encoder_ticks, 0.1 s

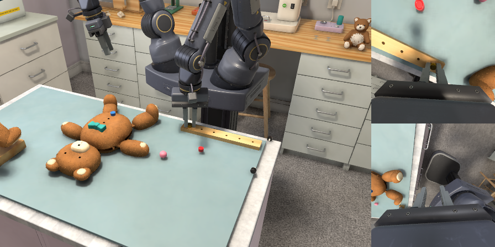R joints 24 -2 16 117 -8 71 57, 302 -255 184, -13 22 -97, -87 -50 0, 33. L joints -35 34 -28 120 -8 33 48, 376 141 38, -1 0 -100, 50 -87 -1, 14. Torso joints 521. Base. Camera 1127 583 625, -71 -43 -56, -52 85 0
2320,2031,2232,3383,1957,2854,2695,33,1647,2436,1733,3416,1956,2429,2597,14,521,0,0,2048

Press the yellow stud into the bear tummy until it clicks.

2320,2031,2232,3383,1957,2854,2695,33,1627,2412,1727,3403,1952,2470,2606,0,521,0,0,2048
